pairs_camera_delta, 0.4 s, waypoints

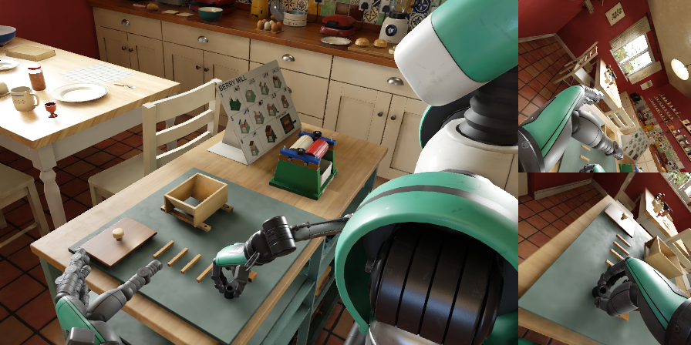R -67 264 917, -5 85 52, -85 -31 43, 17, tips 15 29 125, 24 63 126, 6 60 125, -10 40 64, -21 39 58. L -201 128 566, 23 -56 79, 97 7 -23, 96, tips 15 12 123, 21 -106 124, 4 -106 125, -13 -107 122, -28 -104 102. Base. Camera 738, 5 -85 -52

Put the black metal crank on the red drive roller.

R: position x=+2 y=-31 z=-19 rotation rx=+0.3 ry=+0.0 rz=+0.1 grip=-15 thumb thumb_x=+3 thumb_y=+25 thumb_z=-9 index index_x=-2 index_y=-15 index_z=-5 middle middle_x=-1 middle_y=-10 middle_z=-5 ring ring_x=+0 ring_y=+0 ring_z=-4 little little_x=+1 little_y=+1 little_z=-3 | L: position x=+0 y=+0 z=+0 | base forward=+0 left=+0 turn_left=+0.0
